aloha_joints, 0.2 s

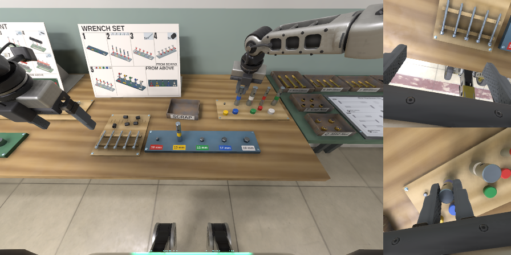R joints 104 24 -125 65 -78 61 -125, 615 -208 82, 25 -7 -97, -29 -96 0, 18. L joints 135 80 -124 130 -86 87 -133, 348 314 168, 17 0 -99, -1 -100 0, 110. Torso joints 361. Base. Head 0 50. Camera 117 0 430, 64 0 -77, 0 -100 0
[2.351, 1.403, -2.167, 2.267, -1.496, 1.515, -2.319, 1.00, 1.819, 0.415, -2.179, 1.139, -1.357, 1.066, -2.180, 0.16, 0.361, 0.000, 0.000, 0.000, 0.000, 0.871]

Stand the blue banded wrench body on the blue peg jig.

[2.352, 1.405, -2.167, 2.269, -1.497, 1.516, -2.319, 1.00, 1.863, 0.427, -2.164, 1.162, -1.346, 1.107, -2.181, 0.00, 0.361, 0.000, 0.000, 0.000, 0.001, 0.871]
